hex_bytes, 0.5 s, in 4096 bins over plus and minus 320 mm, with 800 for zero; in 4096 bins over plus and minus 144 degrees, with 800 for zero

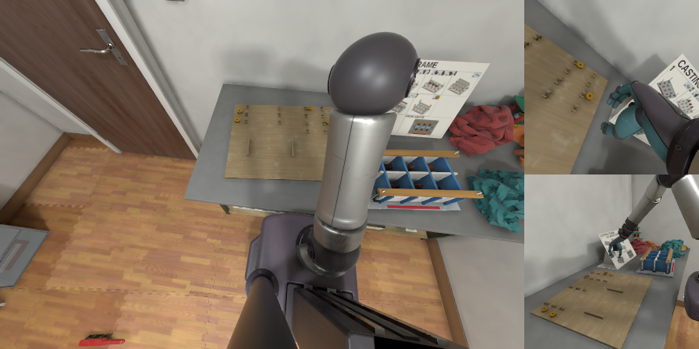R 359 535 538, 0 100 -2, 9 2 100, 38, tips 15 20 124, 24 73 125, 6 73 125, -10 40 66, -22 39 60. Base. Camera 671, 0 90 44, 100 0 0

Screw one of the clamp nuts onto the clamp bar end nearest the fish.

A29A918CA7F980380A9AB800800800800800800800800800800800800800800800800800800
